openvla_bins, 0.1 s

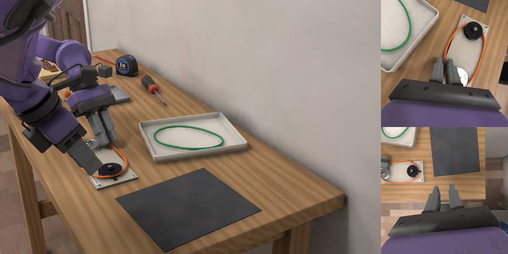R -173 57 805, 40 66 64, 61 33 -72, 24. L -191 27 1110, 41 91 -7, -74 29 -61, 13. Camera 522, -1 -90 -43

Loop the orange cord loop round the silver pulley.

128 128 128 128 128 128 65 128 128 128 128 128 128 50
